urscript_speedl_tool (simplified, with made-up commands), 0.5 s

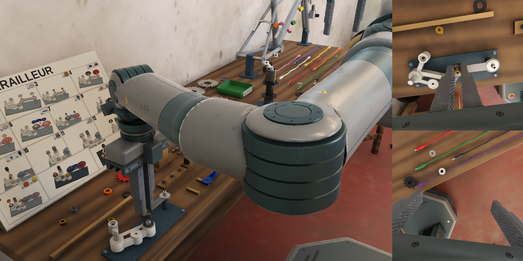R 555 314 1434, 0 100 0, 93 0 37, 128. L -106 487 601, 0 100 0, 56 0 83, 12. Base. Camera 1323, 0 46 89, 100 0 0

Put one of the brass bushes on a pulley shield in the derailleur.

right: speedl(in_tool([0.000, 0.000, 0.000, 0.00, 0.00, 0.00]), a=5)
right: rq_move(0)
left: speedl(in_tool([0.000, 0.002, 0.001, 0.00, 0.00, 0.00]), a=5)
left: rq_move(201)
set_base([0.000, 0.000, 0.000])
